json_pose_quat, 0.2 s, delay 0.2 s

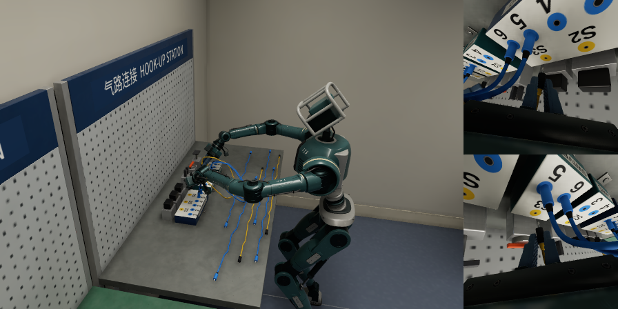R 694 -144 104, 50 49 -72, -71 70 -2, 12. L 694 112 105, 49 -49 -72, 71 70 0, 12. Base. Camera 183 1665 1101, 17 -88 -44, -98 -20 3
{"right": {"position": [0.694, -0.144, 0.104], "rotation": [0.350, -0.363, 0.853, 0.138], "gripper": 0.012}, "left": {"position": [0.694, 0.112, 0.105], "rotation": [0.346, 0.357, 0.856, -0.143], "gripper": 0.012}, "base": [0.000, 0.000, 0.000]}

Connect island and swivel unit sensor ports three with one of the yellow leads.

{"right": {"position": [0.695, -0.146, 0.092], "rotation": [0.349, -0.363, 0.853, 0.138], "gripper": 0.000}, "left": {"position": [0.695, 0.114, 0.092], "rotation": [0.345, 0.357, 0.856, -0.143], "gripper": 0.000}}
